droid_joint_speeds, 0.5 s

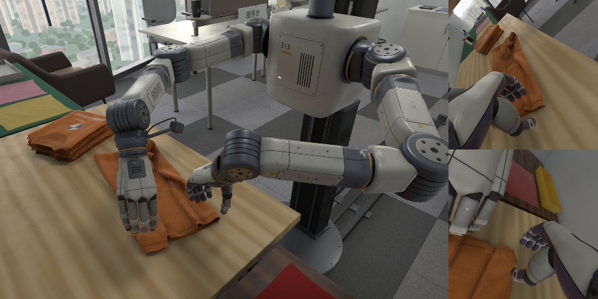R joints 84 6 -87 50 98 -53 -32, 693 62 887, 7 -3 -100, 37 93 0, 50, tips 15 14 125, 21 79 125, 4 79 125, -12 80 122, -28 82 109. L joints 73 42 -73 89 105 -70 -50, 548 122 884, 0 0 -100, 3 100 0, 48, tips 15 -16 124, 21 -78 125, 4 -79 125, -13 -79 122, -28 -81 109. Torso joints 626. Base. Camera 883 549 1387, -54 -64 -55, -76 65 0

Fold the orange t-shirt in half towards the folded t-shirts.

[-0.10, -0.03, 0.12, -0.19, 0.13, -0.12, -0.47, 0.40, 0.000, -0.008, 0.000, 0.000, 0.005, 0.000, 0.000, 0.004, 0.000, 0.000, 0.005, 0.000, 0.000, 0.004, 0.000, -0.06, -0.14, -0.02, -0.04, -0.06, 0.07, 0.01, 0.41, 0.000, 0.006, 0.000, 0.000, -0.005, 0.000, 0.000, -0.007, 0.000, 0.000, -0.007, 0.000, 0.000, -0.004, 0.000, 0.000, 0.000, 0.000, 0.000]
